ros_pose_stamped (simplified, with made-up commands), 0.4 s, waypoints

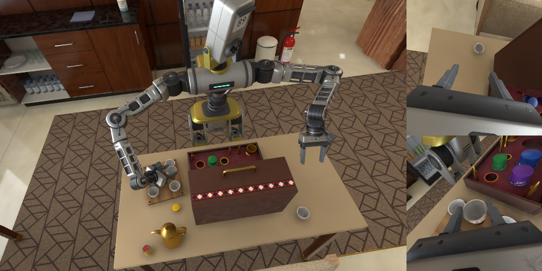R 300 -299 85, -54 62 -57, 76 65 0, 52. L 474 314 259, 48 -4 -87, -9 -100 0, 70. Base. Camera 950 -186 1105, -64 6 -77, 16 99 -5
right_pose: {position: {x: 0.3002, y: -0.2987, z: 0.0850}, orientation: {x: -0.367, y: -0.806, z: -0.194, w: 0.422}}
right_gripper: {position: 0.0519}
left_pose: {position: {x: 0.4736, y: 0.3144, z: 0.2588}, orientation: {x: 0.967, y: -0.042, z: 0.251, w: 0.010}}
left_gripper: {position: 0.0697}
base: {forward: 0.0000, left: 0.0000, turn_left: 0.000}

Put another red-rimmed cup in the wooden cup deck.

right_pose: {position: {x: 0.2999, y: -0.2983, z: 0.0830}, orientation: {x: -0.364, y: -0.800, z: -0.199, w: 0.433}}
right_gripper: {position: 0.0421}
left_pose: {position: {x: 0.4735, y: 0.3143, z: 0.2589}, orientation: {x: 0.967, y: -0.042, z: 0.251, w: 0.011}}
